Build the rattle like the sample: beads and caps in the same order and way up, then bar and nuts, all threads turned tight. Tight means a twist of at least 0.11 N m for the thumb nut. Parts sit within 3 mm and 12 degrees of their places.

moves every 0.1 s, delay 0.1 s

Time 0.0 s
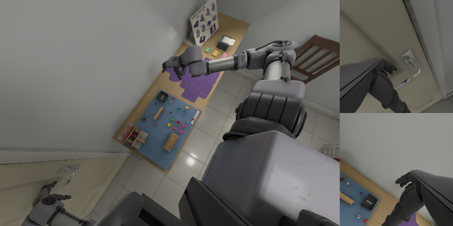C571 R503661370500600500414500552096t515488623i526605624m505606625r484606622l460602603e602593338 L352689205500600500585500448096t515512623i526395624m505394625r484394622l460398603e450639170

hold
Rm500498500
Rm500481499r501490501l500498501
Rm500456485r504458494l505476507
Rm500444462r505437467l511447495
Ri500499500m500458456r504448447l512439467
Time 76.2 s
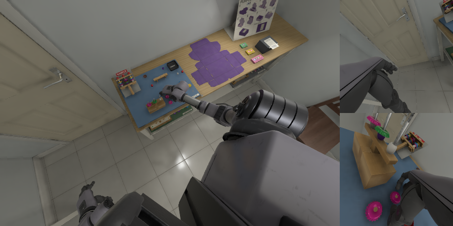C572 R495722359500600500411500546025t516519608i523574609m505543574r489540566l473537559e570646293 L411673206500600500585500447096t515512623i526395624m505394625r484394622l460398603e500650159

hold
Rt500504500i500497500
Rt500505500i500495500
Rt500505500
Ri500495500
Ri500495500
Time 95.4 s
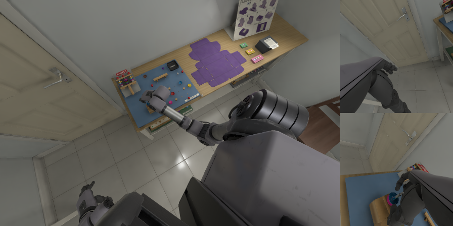C572 R464694333500600500409500542024t516519609i523573610m505543573r489540564l473538558e547651271 L411673206500600500585500447096t515512623i526395624m505394625r484394622l460398603e500650159

Rl500500501
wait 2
R500499500m500500501
hold
R500497500
R500494500
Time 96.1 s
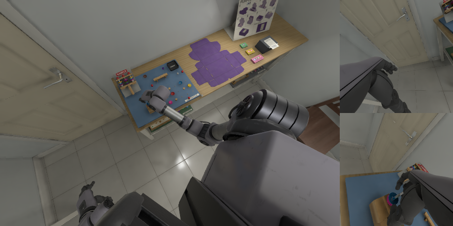C572 R464694333500600500409500542024t516519608i523573609m505543574r489540566l473538559e547651271 L411673206500600500585500447096t515512623i526395624m505394625r484394622l460398603e500650159

R500489500
R502485502
R510477508
R519473515
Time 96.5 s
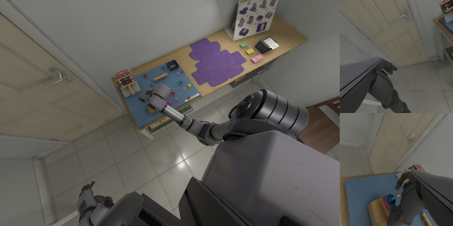C572 R464689333500600500409500542024t516519608i523573609m505543574r489540566l473538559e547651271 L411673206500600500585500447096t515512623i526395624m505394625r484394622l460398603e500650159

R530478524500501500500
R537491530
R541503532
R540512532499501500500
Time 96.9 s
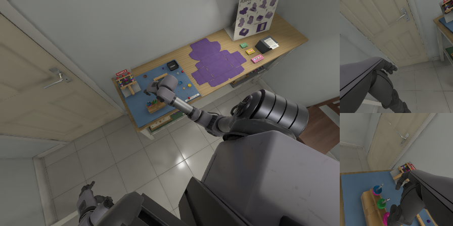C572 R476681342500600500410500543024t516519608i523573609m505543575r489540566l473538559e561650284 L411673206500600500585500447096t515512623i526395624m505394625r484394622l460398603e500650159

R539521531
R537528529500501500500
R533533526
R530536524500501500500
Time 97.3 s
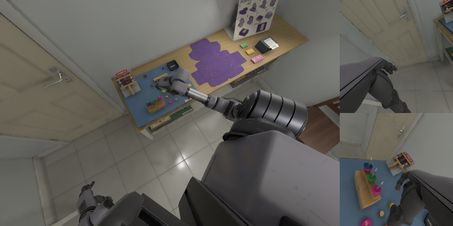C572 R493689355500600500410500544024t516519608i523573609m505543575r489540566l473538559e582641299 L411673206500600500585500447096t515512623i526395624m505394625r484394622l460398603e500650159

R526536521
R521534517501501500500
R515527512
R509517507
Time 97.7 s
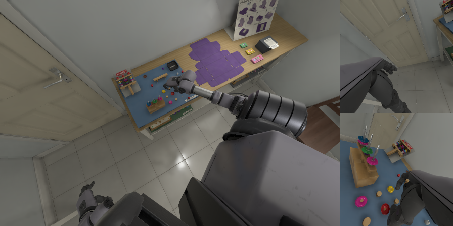C572 R505704364500600500411500545024t516519608i523573609m505543575r489540566l473538559e586637302 L411673206500600500585500447096t515512623i526395624m505394625r484394622l460398603e500650159

R505510504
R503507502
hold
R500501500
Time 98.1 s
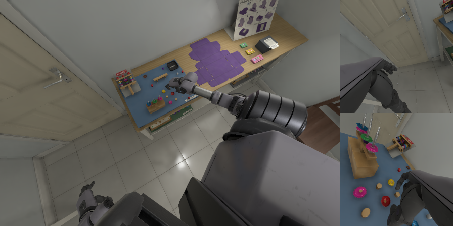C572 R508710366500600500411500545024t516519608i523573609m505543575r489540566l473538559e586638302 L411673206500600500585500447096t515512623i526395624m505394625r484394622l460398603e500650159

hold
hold
hold
R499507498
R498514496
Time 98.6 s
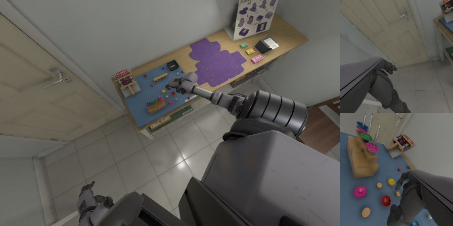C572 R508711366500600500411500545024t516519608i523573609m505543575r489540566l473538559e585638302 L411673206500600500585500447096t515512623i526395624m505394625r484394622l460398603e500650159

R498516496
R499516498
R499514500
R499511500
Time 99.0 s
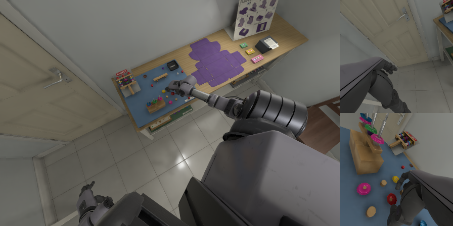C572 R507718365500600500411500545024t516519608i523573609m505543575r489540566l473538559e581641300 L411673206500600500585500447096t515512623i526395624m505394625r484394622l460398603e500650159

R500507500
R500504500
hold
R500500500
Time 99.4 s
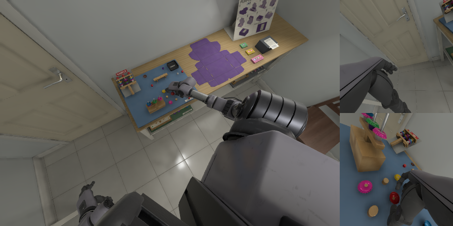C572 R507720365500600500411500545024t516519608i523573609m505543575r489540566l473538559e579641299 L411673206500600500585500447096t515512623i526395624m505394625r484394622l460398603e500650159

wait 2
Rt500504500i500497500
Rt500506500i500495500
hold
Ri500495500
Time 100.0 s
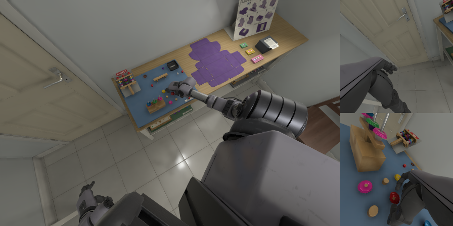C572 R507720365500600500411500545018t516523608i523570609m505543575r489540566l473538559e579641299 L411673206500600500585500447096t515512623i526395624m505394625r484394622l460398603e500650159

Ri500495500
Ri500495500
Rt500502500i500495500
Rt500499500i500500501
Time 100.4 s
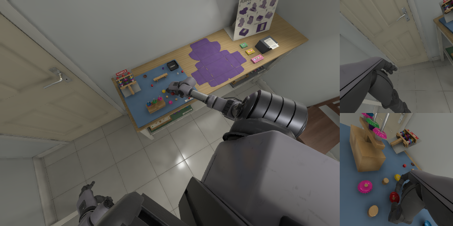C572 R507720365500600500411500545014t516525608i523565609m505543575r489540566l473538559e579641299 L411673206500600500585500447096t515512623i526395624m505394625r484394622l460398603e500650159

Rt500501499i500499499m500500498r500500499l500500499
Rm500500497r500500497l500500498
R500499500t500503499i500497499m500500497l500500497
R500497500m500500497r500500497
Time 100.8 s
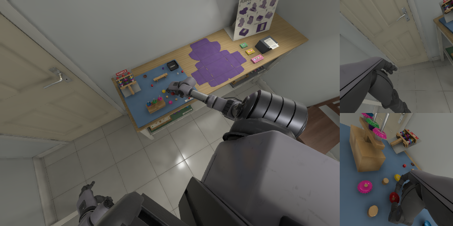C572 R507720365500600500411500545014t516525608i522564609m505543573r489540565l473538558e579641299 L411673206500600500585500447096t515512623i526395624m505394625r484394622l460398603e500650159

R500492500m500500497r500501498l500501498
R500487500r500501498
R497479498l500501499
R493469494
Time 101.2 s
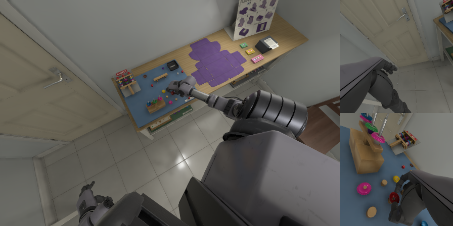C572 R507717365500600500411500545013t516526608i522564610m505543569r489541561l473538556e581640300 L411673206500600500585500447096t515512623i526395624m505394625r484394622l460398603e500650159

R487460490
R483457486500501500500
R478456483
R475457481
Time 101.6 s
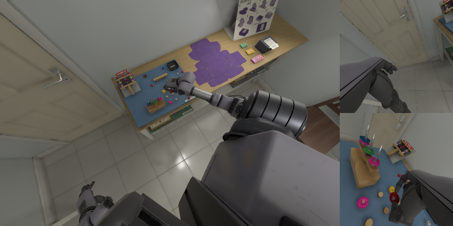C572 R501698360500600501411500546013t516526608i522564610m505543569r488541561l473539555e586639300 L411673206500600500585500447096t515512623i526395624m505394625r484394622l460398603e500650159

R472459479499500500500
R469463477
R468472476
R467481475500501500500
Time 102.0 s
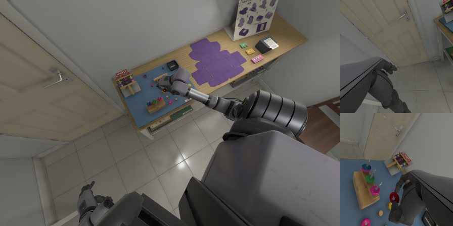C572 R488682351500600500411500546013t516526608i522564610m505543569r488541561l473539555e575645294 L411673206500600500585500447096t515512623i526395624m505394625r484394622l460398603e500650159

R472492478
R480501484
R489505491
R494505496
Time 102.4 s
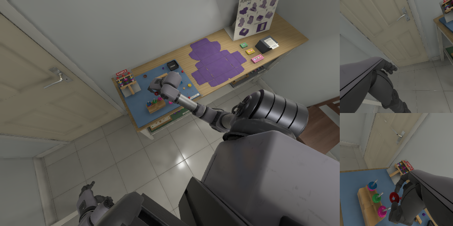C572 R478679343500600500412500547013t516526608i522564610m505543569r488541561l473539555e563649285 L411673206500600500585500447096t515512623i526395624m505394625r484394622l460398603e501650159

R497504498
hold
hold
R500500500
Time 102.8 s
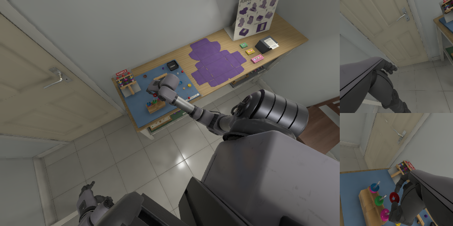C572 R477680342500600500412500547013t516526608i522564610m505543569r488541561l473539555e560650283 L411673206500600500585500447096t515512623i526395624m505394625r484394622l460398603e500650159

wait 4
R497501495
R494502491
R493502490
R495503493
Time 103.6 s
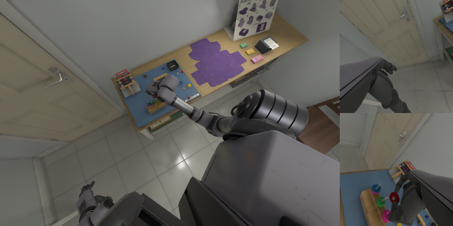C572 R475681340500600500412500547013t516526608i522564610m505543569r488541561l473539555e557651279 L411673206500600500585500447096t515512623i526395624m505394625r484394622l460398603e500650159

R497504496
R499505498
R500505500
R500506500
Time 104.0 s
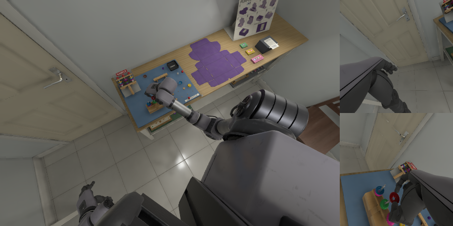C572 R474682338500600500412500547013t516526608i522564610m505543569r488541561l473539555e556651278 L411673206500600500585500447096t515512623i526395624m505394625r484394622l460398603e500650159

R500508500
R500510500
R500509500
R500506500
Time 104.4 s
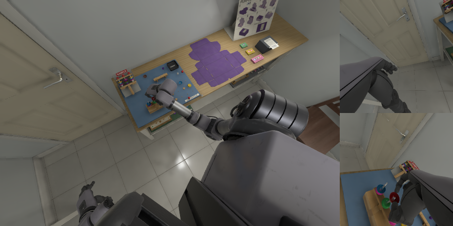C572 R474686338500600500412500547013t516526608i522564610m505543569r488541561l473539555e556651277 L411673206500600500585500447096t515512623i526395624m505394625r484394622l460398603e500650159

R500504500
hold
R500501500
hold
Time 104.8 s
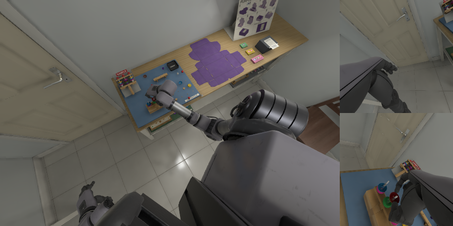C572 R474688338500600500412500547013t516526608i522564610m505543569r488541561l473539555e557651277 L411673206500600500585500447096t515512623i526395624m505394625r484394622l460398603e500650159

hold
hold
R500508500
R500516500
R500516499
